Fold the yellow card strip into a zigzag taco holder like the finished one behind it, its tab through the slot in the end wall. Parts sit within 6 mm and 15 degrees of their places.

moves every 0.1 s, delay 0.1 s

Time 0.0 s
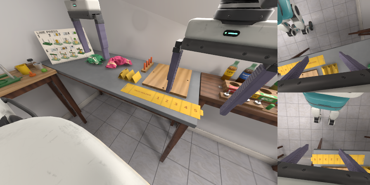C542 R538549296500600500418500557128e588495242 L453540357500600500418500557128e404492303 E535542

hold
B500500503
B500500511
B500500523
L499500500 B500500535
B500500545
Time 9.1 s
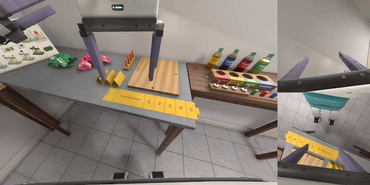C548 R492547306500600500400500497128e565493291 L435506353566473571564470429128e364540237 E499547

L538514470512522518500e504499519
L532521471508522518500e505500520
L525525473506521518500e505498519
L518528474504519518500e505496518
L512530476502517518500e505495516
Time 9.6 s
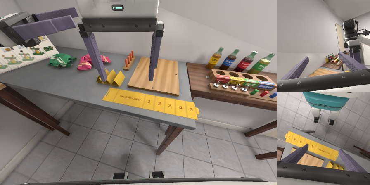C548 R492547306500600500400500497128e565493291 L455515338595491531532505405128e367539248 E499547

L507531479501516518500
L501531481500515518500
L497531483499513518500
L494528485499511517500
L492525487498510515500
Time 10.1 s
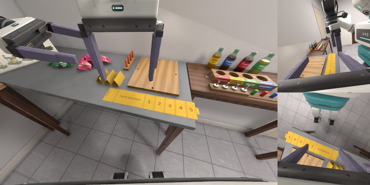C548 R492547306500600500400500497128e565493291 L458533326597524502500512401128e370537256 E499547

L489523490497508514500
L489520491498507513500
L489516492498506512500
L490513494498505510500
L491510495498504508500
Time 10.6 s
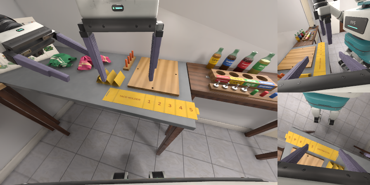C548 R492547306500600500400500497128e565493291 L452545321586548487482505402128e372535261 E499547

L492508496498503507500
L494506497499502505500
L497503499500501503500
hold
L500500500
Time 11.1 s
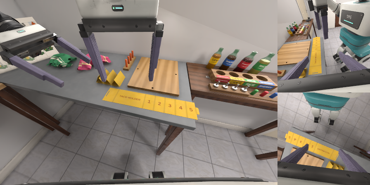C548 R492547306500600500400500497128e565493291 L448549319580557481477500403128e374533263 E499547

hold
hold
R510504500500508500497
R521509501500517500500
R529512501499522501500
R532514501499525501497 L503501500500500500497
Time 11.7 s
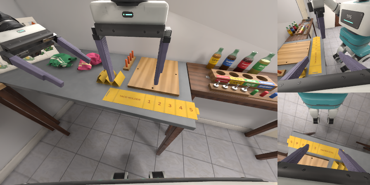C548 R498549307500600500401500514125e569493291 L448549319580558481477500403128e374533263 E499547

R533515501499527501500 L516504500
R534514501499527500497e534501489 L531508501
R535514501499527500500e532501487 L543512501e508500513
R534514501500527500500e532503487 L549514501499500500497e510500516
R534514501500527500500e531505487 L551514501e513502519
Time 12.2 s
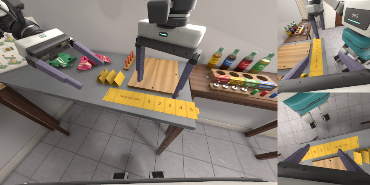C548 R519558307498600499425499566119e592495285 L466553319579558481477500403122e377533269 E499547

R533514502499527501500e530506486 L551515501500500499497e515503520
R533515501499527501500 L551515502
R534515501499527500497 L551514502500500500497
R534514502499527500500 L551514501
R534514501499527500497 L552515501501499500497
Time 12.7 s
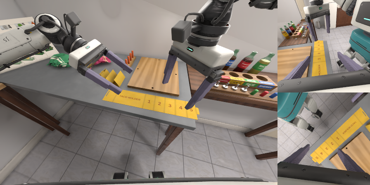C548 R536566308496600500464499593118e606499279 L492561320579557480476499403116e386535279 E499547

R534515501500526500500 L551514502e527500522
R532516501500526500500e522510481 L551514502e530500522
R527520502499527500500e518510485 L551515502e533503522
R521526502499525500500e514512490 L550517501e535505520
R513534502500515500500e509513497 L545524501e533509516
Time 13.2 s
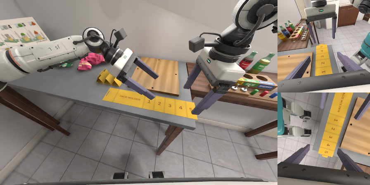C548 R553576309495600501515500599116e619506269 L521569321579558480476500403113e402536292 E499547

R505538502 L539533501e529513512
R499533502 L528539500
R496524501 L519540499
R497512501 L511533499
R499503500 L505525499
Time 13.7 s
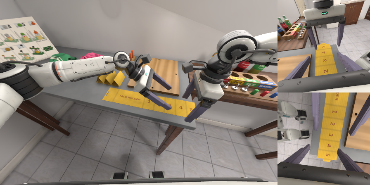C548 R554592310495600501523500597116e621512270 L538588320580557481476500403113e417544298 E499547

L502514500
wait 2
R500500500
hold
L500502500
L500505500
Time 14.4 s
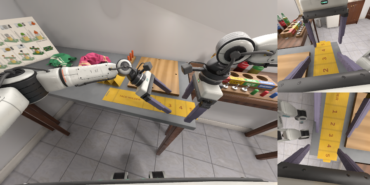C548 R554592310495600502523500597116e621512271 L539593320580557481477500403113e419548298 E499547

L501506500499500500500
L501505500
L501505500
L501506500
L501506500
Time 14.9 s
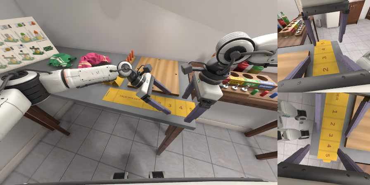C548 R554592310495600501523500597116e621512271 L539596320580557481477499403113e419550298 E499547

L501504500
L500504500
L500504500
L500504500
L500504500
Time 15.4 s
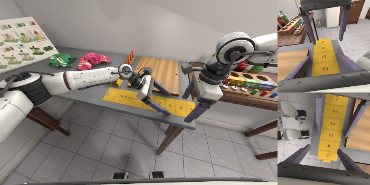C548 R554592310495600501523500597116e621512271 L540598320580557481477499403113e420551298 E499547

L500504500
L500506500500500500500
L500500500
hold
hold
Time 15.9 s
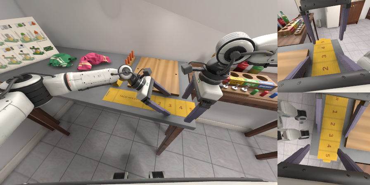C548 R554592310495600502523500597116e621512271 L540599321580557481477500403113e420552298 E499547

hold
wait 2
L500501499
L499501499500500500496
hold
L500501499500501501496
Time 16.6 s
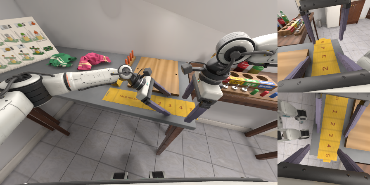C548 R554592310495600501523500597116e621512271 L539599320580557481477500403113e419552298 E499547

hold
L500501500500500500496
L500501500500500500496
L500501500500500500496
L500501500500500500496
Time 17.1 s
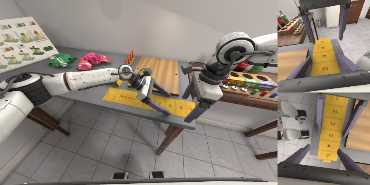C548 R554592310495600502523500597116e621512271 L539599320580557481477500403103e420552298 E499547

L500501500500500500496
L500501500500500500496
L500501500500500501496
hold
L500501500500500500496
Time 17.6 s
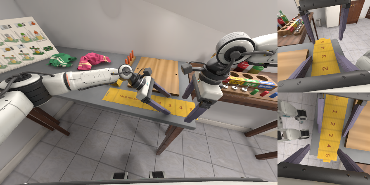C548 R554592310495600501523500597116e621512271 L539599320579558481477500403099e420551298 E499547

L500501500500500500505
hold
hold
L493497499499500499500
L485493498499500498500
L480491497500500497500
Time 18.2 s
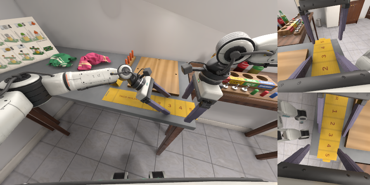C548 R554592310495600501523500597116e621512271 L538599320580557481477500403099e418552298 E499547

R500500500 L478494495
R500504501 L481496496499500499500
R500509502 L486498498
R501511503 L493499499
R501511503 L498500499
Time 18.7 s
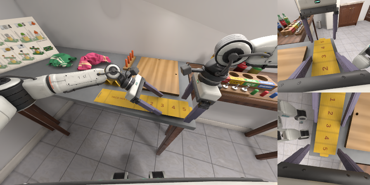C548 R554594310495600501523500597116e621513271 L528596318582554481477500403099e408552294 E499547

R500509503
R500507502
R500504501
hold
hold
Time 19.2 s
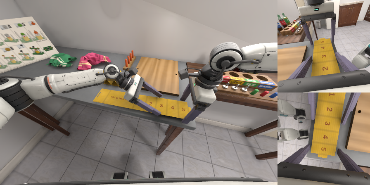C548 R554599312495600501523500597116e620514273 L527596318581555480477500403099e408552293 E499547

R500500500500500500496
hold
R500500500500500500496
hold
R500500500500500500496
hold
R500500500500500500496
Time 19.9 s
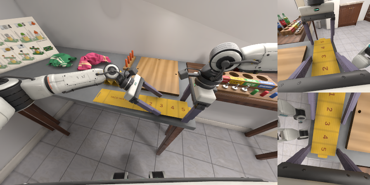C548 R554599312495600501523500597108e620514273 L527596318581555480477500403099e408552293 E499547

hold
R500500500500500500496
hold
R500500500500500500496
hold
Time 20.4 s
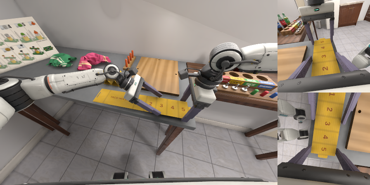C548 R554599312495600501523500597100e620514273 L527596318582555480477500403099e408552293 E499547

R500500500500500502496
R498500501502500509505 L500503500500501501500
R496501501504500516500 L500507500501501502500
R495501501506500523500 L501508499501500502500
R493499501506500527500 L501507499501500502500
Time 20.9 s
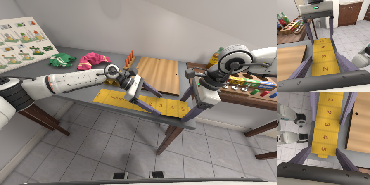C548 R554599312482598504523500597099e626519267 L527597318581556480476500403099e408552294 E499547

R492498501506500528500 L501504500
R491498501506500528500
R490498501506500528500
R490499501506500527500
R491499501505500526500
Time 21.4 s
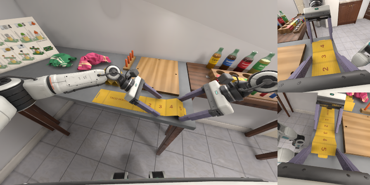C548 R550598313435574516523500597099e638536243 L527599318580557480476500403099e409552294 E499547

R492500501505500525500
R493500501504500520500
R495500501503500514500
R496500501501500507500 L501501501500499500500
R497500500500500502500
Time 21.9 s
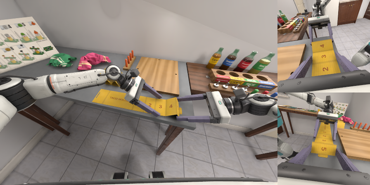C548 R546597314411540521523500597099e638540239 L527599318579557480476500403099e409552294 E499547

R494497501
R490494502
R486493503499500499500
R484493503499500497500
R486495502497500490500
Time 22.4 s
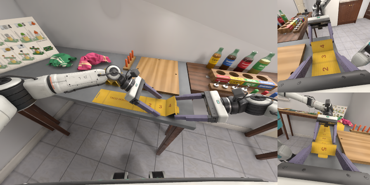C548 R543595315410539521523500597099e638539241 L527599318579558480476500403099e409552294 E499547

R489496502495500482500
R491497501494499478500
R493498501493499477500e490476532
R493500501493500476500
R494500501493500476500
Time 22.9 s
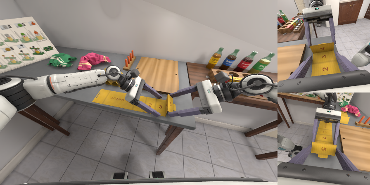C548 R537593316428567517523500597099e636533250 L527599318580557481476500403099e409552294 E499547

R494501501494500476500
R494501502494500477500
R495502502495500481500e466467534
R496502501496500486500e471475524 L500500500500500500518
R498502500497500493500
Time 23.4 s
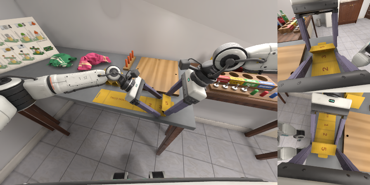C548 R534593317465593509523499597099e620512273 L528599318580557481477500403099e409552294 E499547

hold
hold
hold
hold
hold
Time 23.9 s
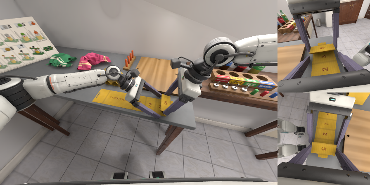C548 R533593317471596507523499597099e616509276 L527599318580557481477500403117e409552294 E499547

hold
L484488504
R500501500499500499500 L467476509
R498502500497500491500 L458475511
R496503501495500483500 L456482511e475491486
R494504501494500479500 L453488512e476491485
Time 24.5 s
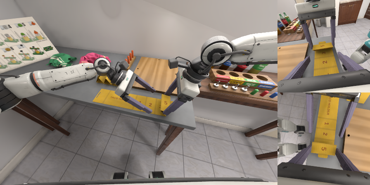C547 R533593317477597506523500597099e612507279 L515591321580558481477500403117e400549290 E499547

R494505501494500478500 L452493512
R494506501495500478500 L452496511
R494506501495500478500 L452497512499500500496
R495505501495500480500 L451497513
R496505500495500483500 L452497512500500500496
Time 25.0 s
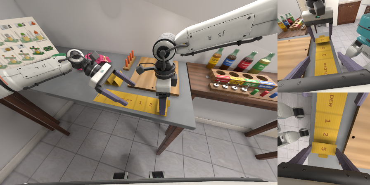C548 R530595318521598496524499597099e579499293 L489587327580557481477500403117e388546281 E499547

R498505500496499487500 L452496512500500500496
R498504500497499491500 L452496512
R499502500498500496500 L452497512500501501496e495493495
L453499512
L456501511500500501496
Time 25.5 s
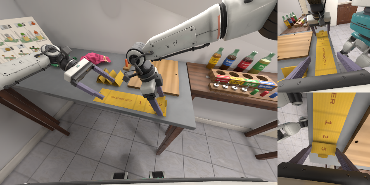C548 R529597318543590490524500597099e562503297 L461585334580557481477500403109e383545276 E499547

R501501500500500502500 L460505510
R502499500502500508500 L469506508500500500496
R503497500504500516518e541488490 L479505506
R506495499505500523500 L490503503500500501496
R507494498505500526500
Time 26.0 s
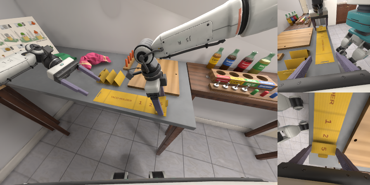C548 R529596318531595493523499597099e571500295 L441586339580557481477500403101e384545277 E499547

R507494498506500527500 L500501500500500500496
R507494498506500526500 L500500500500500500500
R507496498506500526500 L500500500500500500496
R505495499505500523500e553524465
R492486502501500506500 L500500500500500500496
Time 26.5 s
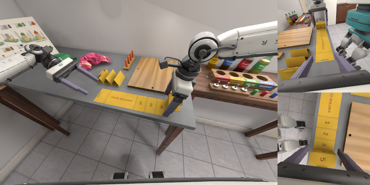C548 R533593317481598505523499597117e610506280 L441587339580557481476500403089e384545277 E499547

R474478507497500488500
R458482511496500484500 L498501500500500500496
R451492512497501489500
R451499512498501493500 L501500500500500500496
R450501512499500494500e437497521
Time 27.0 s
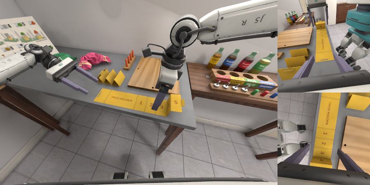C548 R518585321489599502524500597117e591499288 L441587339580557481476500403081e384545277 E499547

R449505512499500494500e435502517 L500500500500500500496
R450509512499500494500
R456517511 L500500500500500500496
R462523510
R472522508 L500500500500500500496
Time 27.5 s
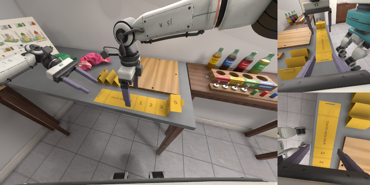C548 R491590327500600499524501597117e557504297 L441587339580557481476500403069e384545277 E499547

R481517506
R491509503 L500500500500500500495
R498503501
hold
hold
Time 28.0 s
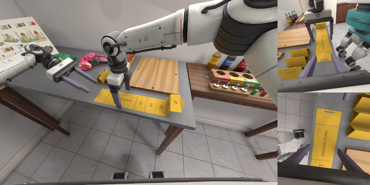C548 R481597329500600500524500597117e547510299 L440587339580557481476500403060e384545277 E499547

R501505501500499500500 L501500500
R501509500 L502500500
R501510500
R501509500501500500497
hold
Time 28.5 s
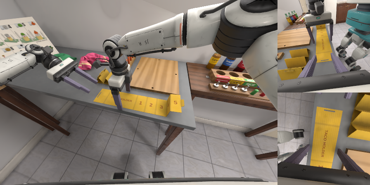C548 R482600329500600500523500597117e547512300 L441587339580557481476500403060e384545277 E499547

hold
R500502500500500500497
hold
R500501501500500499497
hold
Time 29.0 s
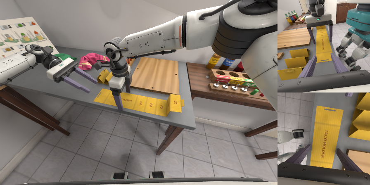C548 R482601329500600500523500597111e547512300 L441587339580557481476500403060e384545277 E499547

R500501500501500500497
L500500500
R501502501500500500497
hold
R501501501500500500497
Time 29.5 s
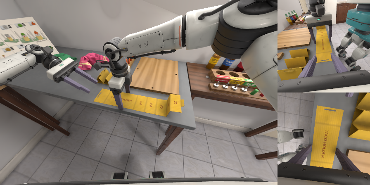C548 R482601329500600500523500597102e547512300 L441587339580557481476500403060e384545277 E499547

hold
R500501500500500500497
hold
hold
R500501500501500501500
R500500501502500506500
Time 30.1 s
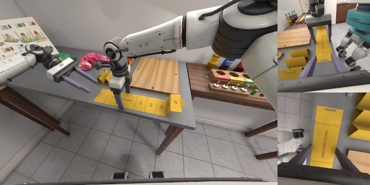C548 R482601329500600500523500597099e548512300 L441587339580557481476500403060e384545277 E499547

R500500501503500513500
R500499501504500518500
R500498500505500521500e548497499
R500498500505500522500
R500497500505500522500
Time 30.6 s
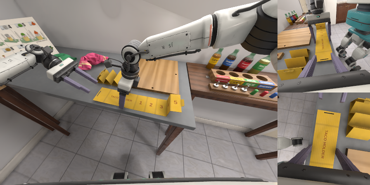C548 R482600329474596506523500597100e565510300 L441587339580557481476500403060e384545277 E499547

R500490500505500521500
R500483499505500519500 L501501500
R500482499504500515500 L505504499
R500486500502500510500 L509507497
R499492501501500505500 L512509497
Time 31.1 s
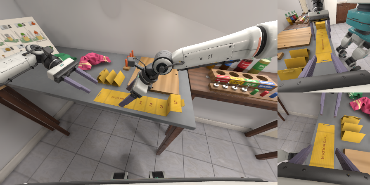C548 R482594329441580515523499597100e588513297 L442588339580557481476500403060e384546277 E499547

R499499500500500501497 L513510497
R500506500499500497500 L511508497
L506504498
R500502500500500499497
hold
